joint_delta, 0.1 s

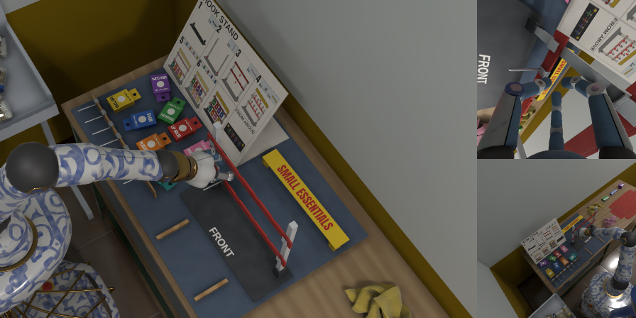R joints 50 27 36 115 -9 4 -14, 606 -138 198, 66 0 -76, 76 2 66, 19, tips 0 -18 146, 15 9 146, -15 9 146. Torso joints 585. Base. Camera 158 -778 1674, 30 38 -87, 84 -54 5

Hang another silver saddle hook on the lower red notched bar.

R496483496506505520507507t500494500i505503500m495503500 B500500500
